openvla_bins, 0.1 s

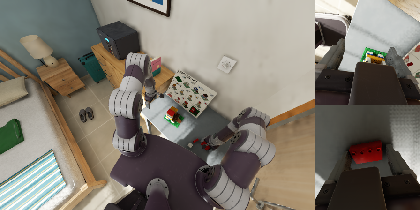R 406 335 874, -1 54 84, 57 70 -44, 80. L -50 -22 878, 0 52 85, 51 -73 45, 94. Base. Camera 936, 0 -53 -85

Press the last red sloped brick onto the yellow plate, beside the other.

128 128 128 128 128 128 216 128 128 128 128 128 128 255 128 128 128
